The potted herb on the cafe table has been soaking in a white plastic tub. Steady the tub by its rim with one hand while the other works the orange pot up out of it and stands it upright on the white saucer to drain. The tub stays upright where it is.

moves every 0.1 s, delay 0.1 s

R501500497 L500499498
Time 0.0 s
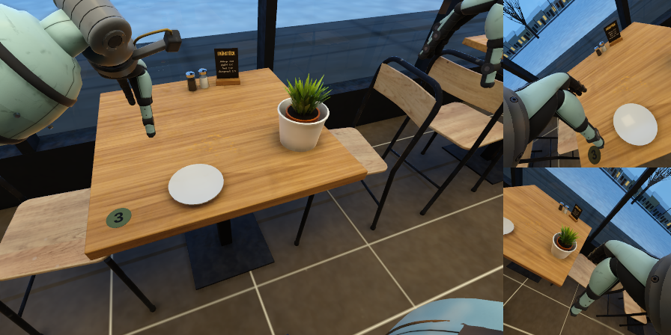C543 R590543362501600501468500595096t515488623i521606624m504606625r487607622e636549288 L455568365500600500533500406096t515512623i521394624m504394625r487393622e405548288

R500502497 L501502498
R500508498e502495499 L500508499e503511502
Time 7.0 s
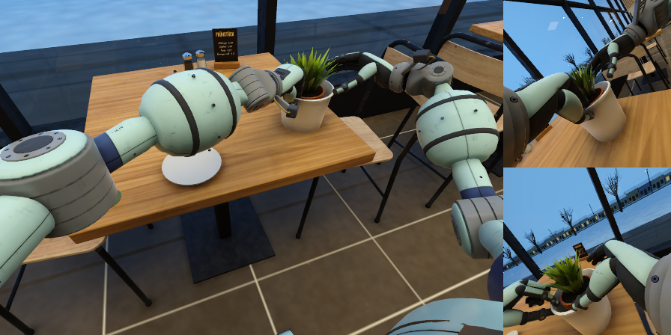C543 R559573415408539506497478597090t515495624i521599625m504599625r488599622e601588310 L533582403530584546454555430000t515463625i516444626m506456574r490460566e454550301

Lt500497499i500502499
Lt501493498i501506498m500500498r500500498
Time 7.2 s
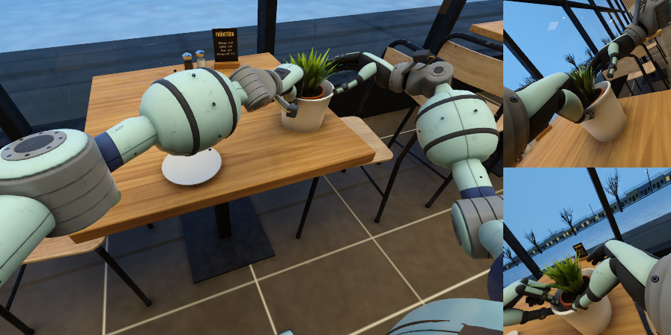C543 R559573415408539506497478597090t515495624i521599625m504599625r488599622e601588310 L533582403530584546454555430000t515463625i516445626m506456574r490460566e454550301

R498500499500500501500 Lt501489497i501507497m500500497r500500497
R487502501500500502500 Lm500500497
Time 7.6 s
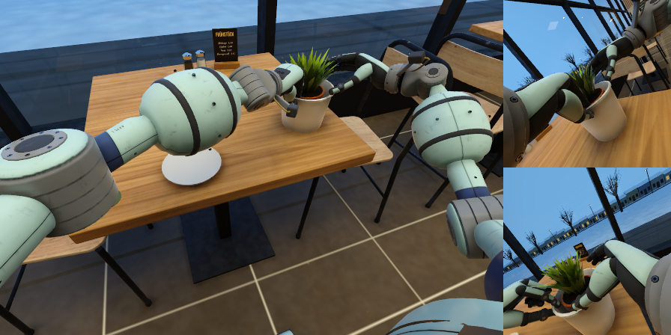C543 R555573416407538506497478597090t515495624i521599625m504599625r488599622e600588310 L533582403530584546454554430000t515461625i516446625m506456571r490460563e454550301

R474504498501500501500 Li501508497m500500497
R482505495502499500500 Lm500500497r500500497
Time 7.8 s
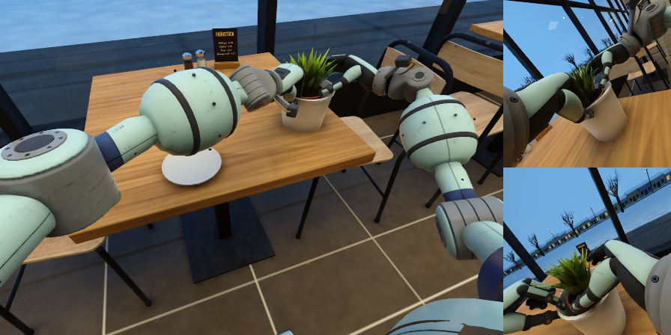C543 R549574416407536506497477597090t515495624i521599625m504599625r488599622e597590311 L533582403530584546454554430000t515461625i516446626m506456569r490460561e454550300

R488507494503499500500t500499500i500501500m500501500r500502500
R494506496t500498500i500502500m500502500 Lm500500497r500499497
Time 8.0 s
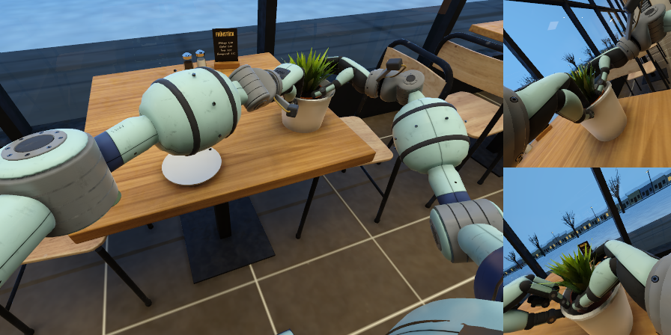C543 R545576416407536506497475597090t515495624i521599625m504599625r488599622e595592310 L533582403530584546454554430000t515461625i516446625m506456568r490460560e454550301

R497505497i500502500
R499505498501500498500
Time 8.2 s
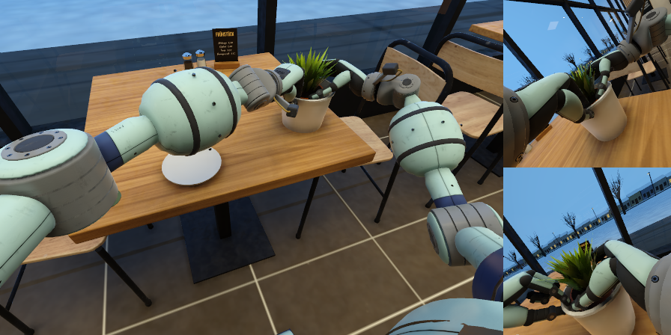C543 R544577416407536506497474597092t515494624i521602625m504600625r488601622e594593310 L533582403530584546454554430000t515462625i516446625m506456566r490459558e454550301

R498506498501499495500t499498500 Li501507498m500500497r500499498
R497506499501499491500t498497499
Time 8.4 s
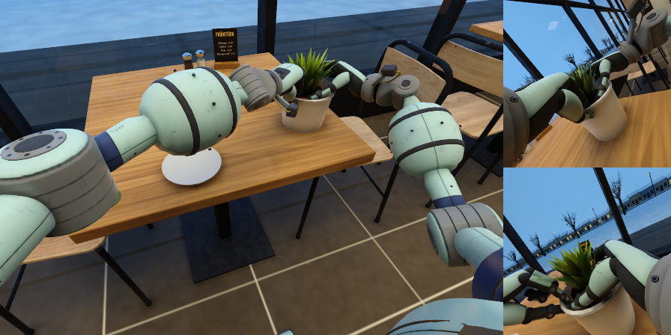C543 R544578416407537506496474596092t517495625i521602625m504601625r488601622e594594310 L533582403530584546454554430000t515462625i516446625m506456565r490459557e454550301

R495506499500500488500t496496499
R494506499500500486500t494495499i500498501r499501500 Lm500499499r499499499
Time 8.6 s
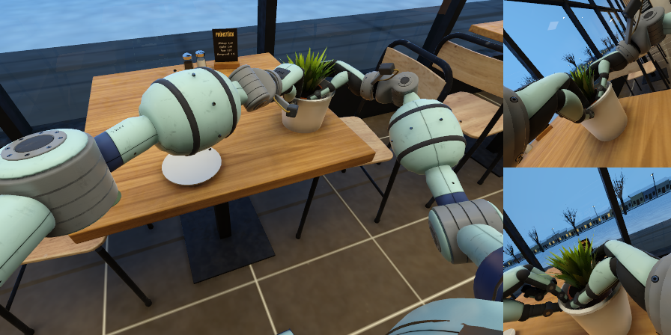C543 R544578416410543506494473596092t519495625i521603625m504601625r489601622e595592311 L533582403530584546454554430000t515462625i516446625m506456563r490458556e454550301

R494506500499500486500t495497499m500498500r498499500
R496505500499500491500t498498499m500495500r498496500e498489510
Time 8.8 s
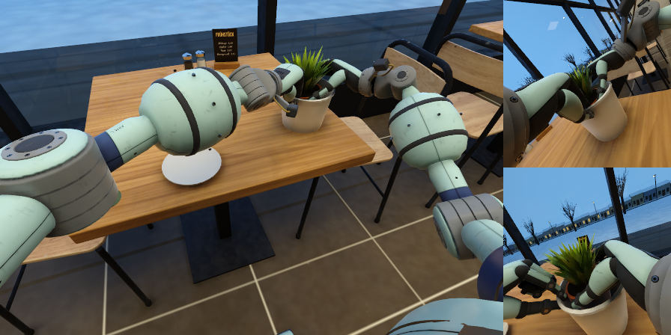C543 R543579416415552506491474596093t515494625i521604625m504601625r490600622e596590312 L533582403530584546454554430000t515462625i516446625m506455563r490458555e454550301

R498504499i500499500
Ri501500500m500495500r498496500
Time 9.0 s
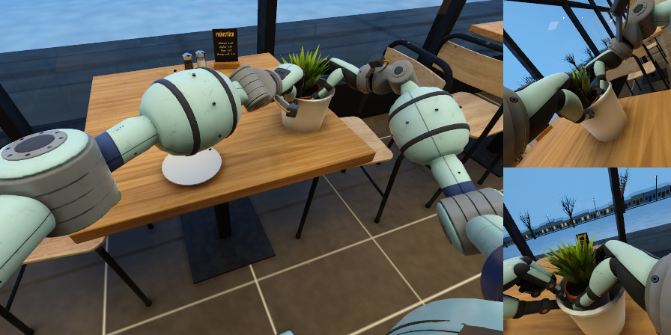C543 R542580417418557506490475596093t515493624i520603625m504598625r490598622e598588313 L533582403530584546454554430000t515462625i516446625m506455563r489457555e454550301

Rm500495500r498501500
Rm500495500
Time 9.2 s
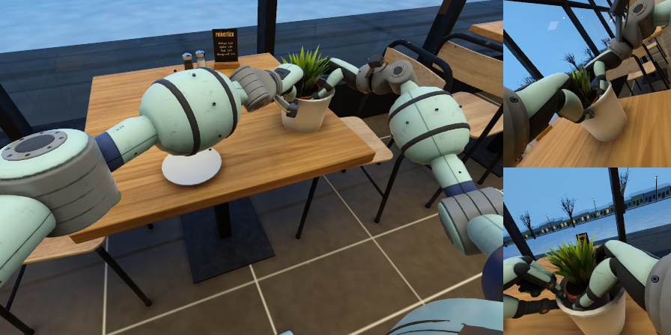C543 R542580417418557507490475596091t515494624i521603625m504596625r490597621e598588312 L533582403530584546454554430000t515462625i516446625m506455563r489457555e454550301

Rt500501500i500498501m500499500r498500500
Rt500509502i500493502m500497500r498499500
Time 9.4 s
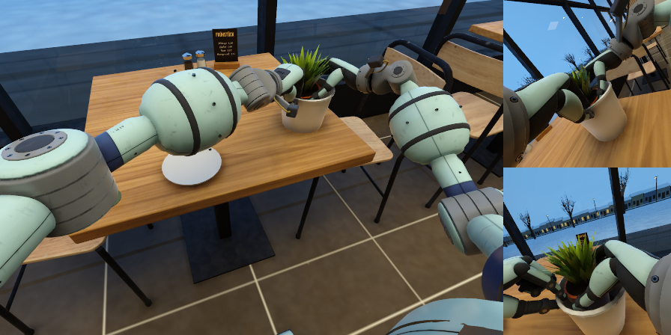C543 R542580417418557507490475596091t515494624i521604625m504596625r490598622e598588312 L533582403530584546454554430000t515462625i516446625m506455563r489457555e454550301

Rt500517502i500488503m500495500r498498500
Rt501523502i500486503m500493500r498497501
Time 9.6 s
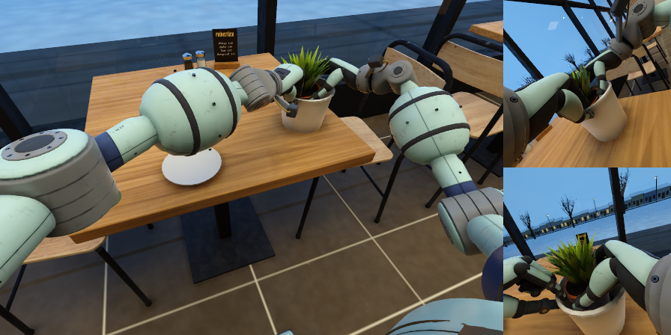C543 R542580417418557507490475596090t515494625i520602625m505596625r490597621e598588312 L533582403530584546454554430000t515462625i516447625m506455563r489457555e454550301

Ri501490502m499493500r498496501
Rt500522502i502493502
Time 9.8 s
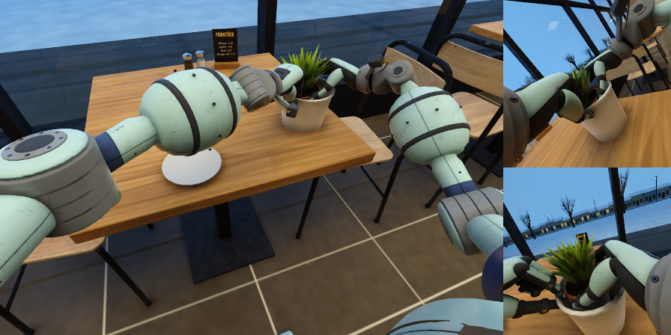C543 R542580417418557506490475596087t515495625i519598626m505595625r490597622e598588312 L533582403530584546454554430000t515462625i516447625m506455563r489457555e454550301

Rr497497500
hold
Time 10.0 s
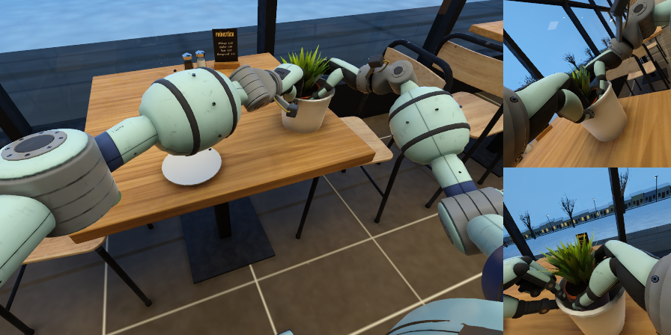C543 R542580417418557506490475596087t515495625i519598627m505595625r490596622e598588312 L533582403530584546454554430000t515462625i516447625m506455563r489457555e454550301

hold
R501500499
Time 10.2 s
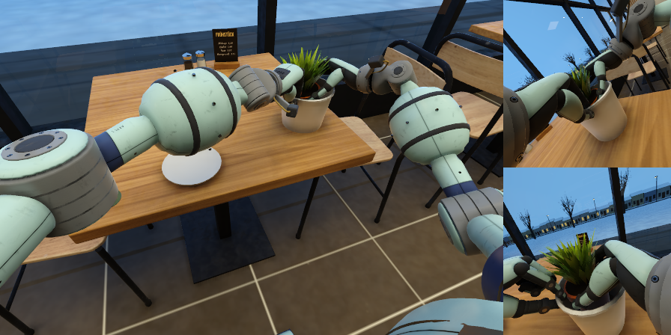C543 R542580417418557506490475596087t515495625i519598626m505596625r490596621e598588312 L533582403530584546454554430000t515462625i516447625m506455563r489457555e454550301

R504496499
R507494500499500502500
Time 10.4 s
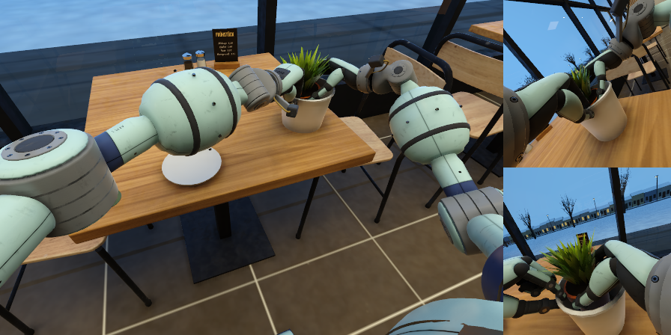C543 R542580417418557506490475596087t515495625i519598626m505596625r490596621e598588313 L533582403530584546454554430000t515462625i516447625m506455563r489457555e454550301

R509491500499501504500
R509487500498501506500t499521502i502496501m499492500r499496501
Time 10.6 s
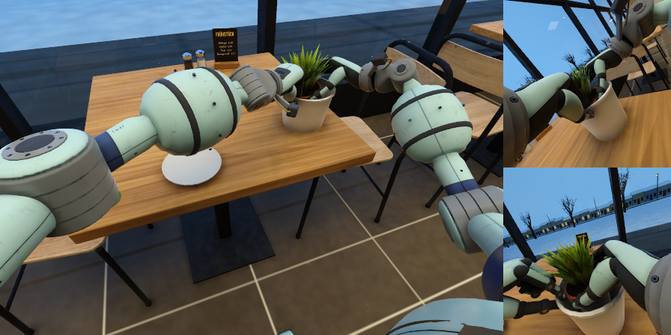C543 R544579417417555505490476596085t515496625i520597627m504596625r489596621e598587312 L533582403530584546454554430000t515461624i516446626m506455563r489457555e454550300

R507480499498502509500
R504472497498502510500t499516500i501496500m500498500r501493501
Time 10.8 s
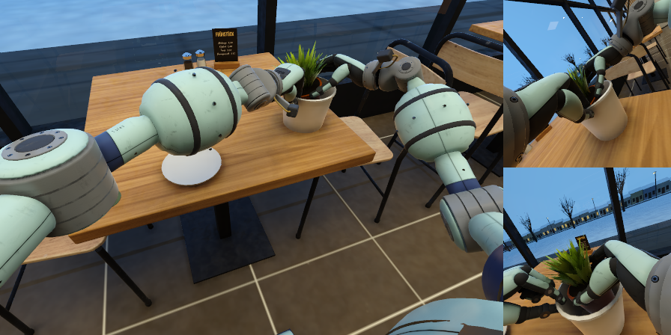C543 R545576417414551505492477597071t515506626i521594628m504589625r487597622e598587313 L533582403530584546454554430000t515461624i516446626m506455563r489457555e454550300

R502466496498501509500t501508499i499494500m501499500r500498500
R501455498499501507500i499493500m501499500r500499499
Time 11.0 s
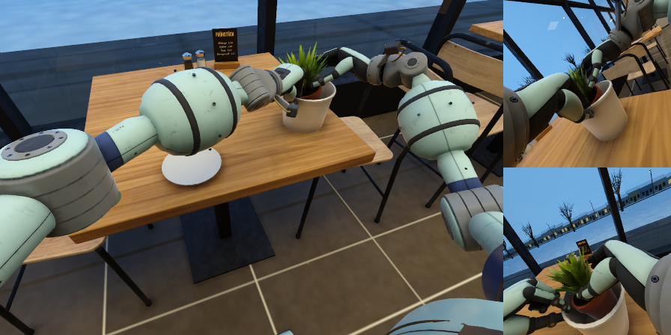C543 R546570417411545506495478597062t513514626i521593628m504588625r488592622e598587313 L533582403530584546454554430000t515461624i516446626m506455562r489457555e454550301

R501449498500501504500t504508499i500494499m500497500r500499499
R503455498t501503499i500499498m500496500
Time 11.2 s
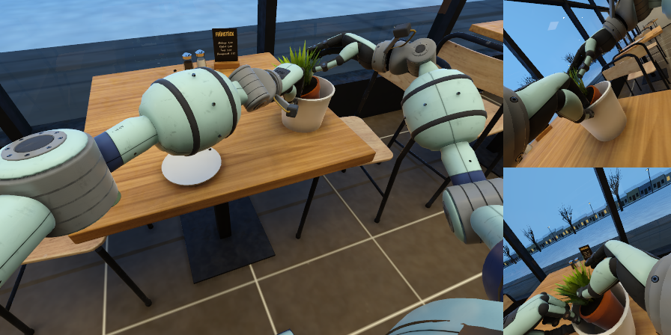C543 R546560417409541506497478598053t515518626i520584629m504588625r488591622e599584314 L533582403530584546454555430000t516461624i516446626m506455563r489457555e454550300

R504466498t501510497i500491496m500488499r500497500
R504481498t499501499i501514498m500499500r500499500
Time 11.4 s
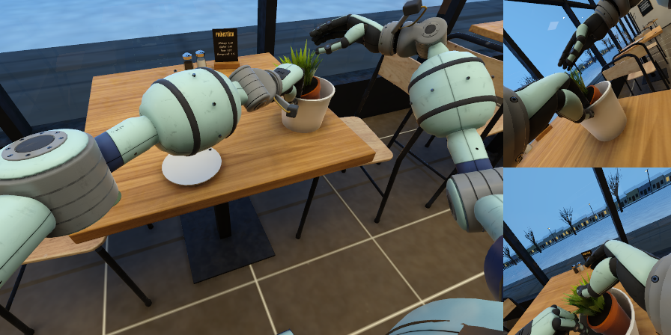C543 R546551417409541506497478598049t516521625i520584627m504585625r488590621e599580317 L533582403530584546454554430000t516461624i516445626m506455563r489457555e454550301

R502493498t499503499i501514498m500499500r499495500
Ri501510499m500498501r499495500
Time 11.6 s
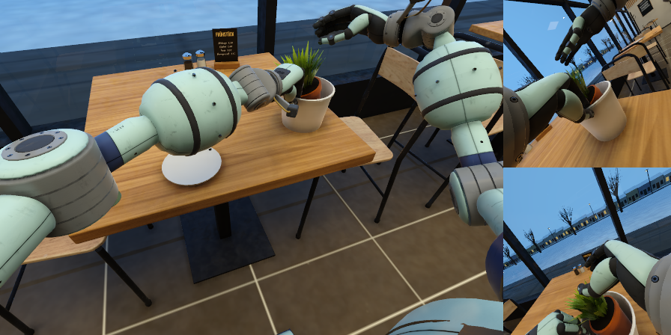C543 R547548416409541506497478598045t516524624i521588627m504581625r488589621e600578318 L533582403530584546454554430000t516461624i516446626m506455563r489457555e454550301

R500499498t500501500m500495500r500495500
Ri500495500m500495500r500495500
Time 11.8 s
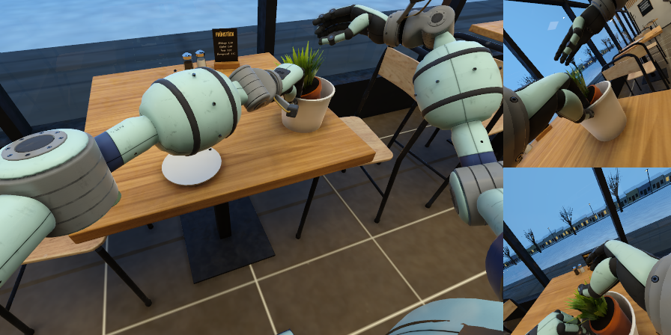C543 R547548416409541506497478598047t515525624i521593625m504580625r487585621e600577318 L533582403530584546454554430000t516461624i516446626m506455563r489457555e454550301

Rt500501501i500495500m500495500r500495500
Ri500495500m500495500r500495500
